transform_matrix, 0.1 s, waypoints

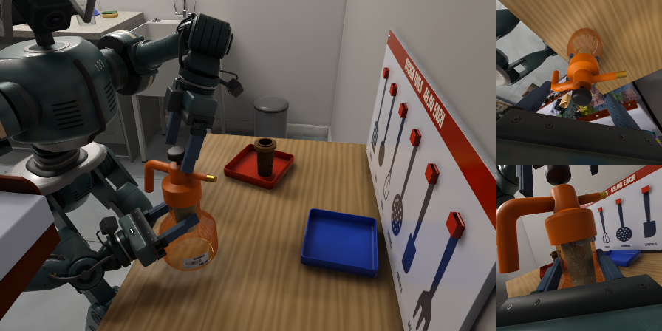R 486 -101 125, 45 86 23, 89 -46 0, 62. L 485 -94 261, -20 -30 -93, 82 -58 1, 101. Base. Camera 880 -526 604, -42 72 -55, 87 49 -1
right matrix: -0.100 0.887 0.452 0.486 -0.203 -0.463 0.863 -0.101 0.974 -0.005 0.226 0.125; gripper: 0.062
left matrix: 0.542 0.816 -0.203 0.485 0.759 -0.578 -0.301 -0.094 -0.362 0.009 -0.932 0.261; gripper: 0.101
base: 0.000 0.000 0.000

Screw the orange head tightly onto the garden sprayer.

right matrix: -0.099 0.887 0.451 0.486 -0.208 -0.462 0.862 -0.102 0.973 -0.008 0.231 0.125; gripper: 0.035
left matrix: 0.580 0.799 -0.160 0.484 0.766 -0.602 -0.228 -0.100 -0.279 0.010 -0.960 0.239; gripper: 0.098
